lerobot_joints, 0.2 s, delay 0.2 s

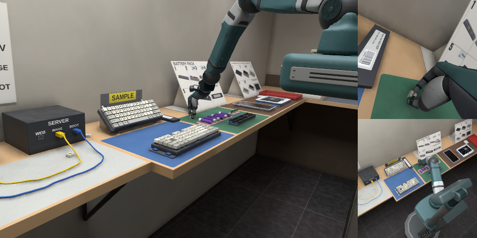R joints 27 71 79 -7 7, 659 -282 836, 4 6 -100, 85 -53 0, 4, tips 15 33 125, 15 61 126, 6 44 74. Torso joints 770. Camera -23 775 1138, 56 -79 -25, -80 -59 6
{"j1.pos": 26.8, "j2.pos": 71.0, "j3.pos": 78.6, "j4.pos": -7.0, "j5.pos": 6.6, "grip.pos": 4, "thumb_x.pos": 15.1, "thumb_y.pos": 33.1, "thumb_z.pos": 124.9, "index_x.pos": 15.4, "index_y.pos": 60.8, "index_z.pos": 125.7, "middle_x.pos": 5.9, "middle_y.pos": 43.9, "middle_z.pos": 73.7, "t1.pos": 770.1}

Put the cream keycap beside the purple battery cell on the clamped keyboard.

{"j1.pos": 23.3, "j2.pos": 61.7, "j3.pos": 93.8, "j4.pos": -12.6, "j5.pos": 6.3, "grip.pos": 1, "thumb_x.pos": 15.3, "thumb_y.pos": 35.5, "thumb_z.pos": 124.0, "index_x.pos": 15.4, "index_y.pos": 59.8, "index_z.pos": 124.7, "middle_x.pos": 5.8, "middle_y.pos": 43.7, "middle_z.pos": 72.4, "t1.pos": 770.1}
